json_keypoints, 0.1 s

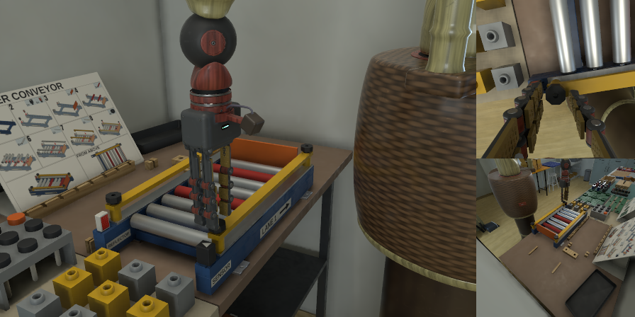R 221 407 142, 0 0 -100, 27 -96 0, 37. Base. Camera -318 766 487, 74 -56 -36, -61 -79 -2
{"arm": {"points": [221.2, 406.6, 262.3, 213.6, 434.2, 142.4, 229.2, 379.4, 142.3]}, "base": [0.0, 0.0, 0.000]}

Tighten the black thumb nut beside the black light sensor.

{"arm": {"points": [220.7, 406.0, 262.9, 213.0, 433.6, 142.9, 228.6, 378.8, 142.9]}, "base": [0.0, 0.1, 0.000]}
